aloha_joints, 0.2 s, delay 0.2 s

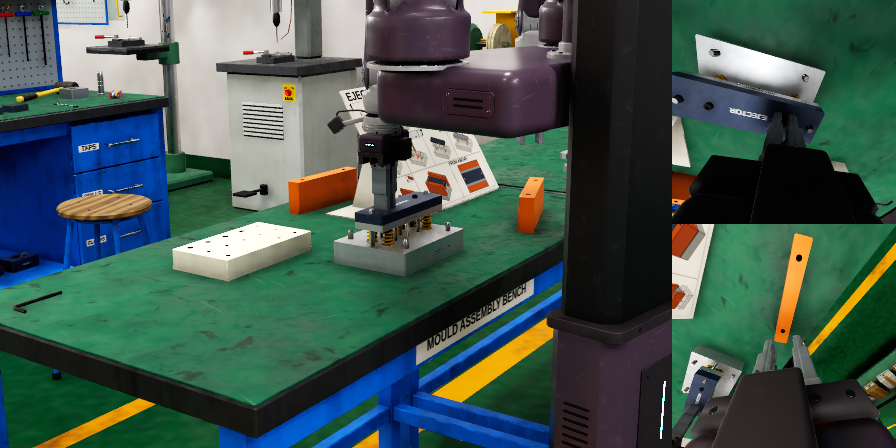R joints 45 33 35 91 1 20 -7, 330 -453 179, 1 0 -100, -63 -78 -1, 26. L joints -41 46 37 78 0 19 -126, 363 -71 110, 0 0 -100, -23 97 0, 8. Torso joints 903. Base. Camera -757 1122 487, 70 -67 -25, -70 -72 -2
[-0.707, 0.809, 0.651, 1.353, 0.006, 0.325, -2.204, 0.09, 0.779, 0.583, 0.609, 1.597, 0.019, 0.348, -0.116, 0.27, 0.903, 0.000, 0.000, 0.000]

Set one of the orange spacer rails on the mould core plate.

[-0.708, 0.813, 0.647, 1.349, 0.006, 0.333, -2.447, 0.01, 0.779, 0.584, 0.609, 1.596, 0.019, 0.348, -0.116, 0.27, 0.903, 0.000, 0.000, 0.000]
